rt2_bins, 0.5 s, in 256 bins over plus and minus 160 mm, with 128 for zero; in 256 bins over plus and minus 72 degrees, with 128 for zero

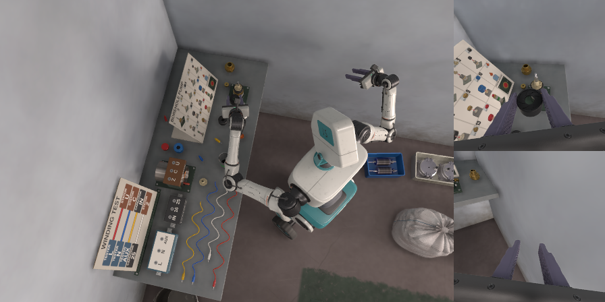R 288 -556 166, 73 -6 -68, -8 -100 0, 41. L 626 8 227, 58 -52 -62, -67 -74 0, 52. Base. Camera 51 539 1912, 23 -17 -96, -71 -70 -4

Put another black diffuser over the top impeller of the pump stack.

0 128 128 128 128 128 128 173 173 67 112 128 128 120 159 128 128 128
